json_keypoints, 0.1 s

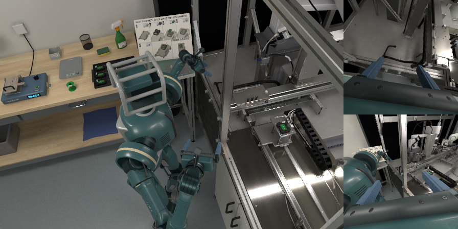R 327 -141 432, 3 96 -28, 99 1 15, 110. L 197 599 122, 59 32 -74, 49 -87 1, 88. Base. Camera 450 -717 1368, -24 58 -78, 96 27 -9
{"right": {"points": [323.8, -256.3, 466.1, 263.2, -142.1, 422.3, 391.7, -140.4, 441.9]}, "left": {"points": [125.9, 559.6, 210.0, 223.5, 551.1, 122.0, 170.9, 645.9, 121.3]}, "base": [0.0, 0.0, 0.000]}

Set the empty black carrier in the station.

{"right": {"points": [323.8, -256.3, 465.9, 263.2, -142.1, 422.1, 391.7, -140.4, 441.7]}, "left": {"points": [78.8, 564.8, 207.3, 175.0, 565.8, 117.3, 112.0, 654.0, 116.3]}, "base": [-0.1, 0.0, 0.000]}
